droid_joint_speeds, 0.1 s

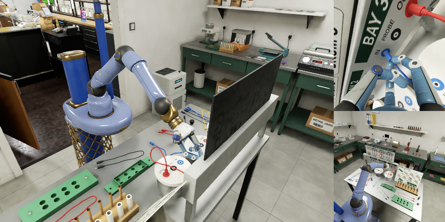R joints -12 41 -19 84 -101 -12 -68, 792 0 213, 80 3 -60, -60 3 -80, 18, tips 0 28 100, 11 8 146, -6 6 144. Torso joints 579. Base. Camera 1102 -564 794, -56 64 -51, 75 67 2

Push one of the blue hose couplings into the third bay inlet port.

[-0.12, -0.02, -0.16, 0.18, 2.20, -0.13, -2.09, 0.98, 0.000, -0.010, -0.010, 0.000, 0.000, 0.000, 0.000, 0.000, 0.000, -0.008, 0.000, 0.000, 0.00]
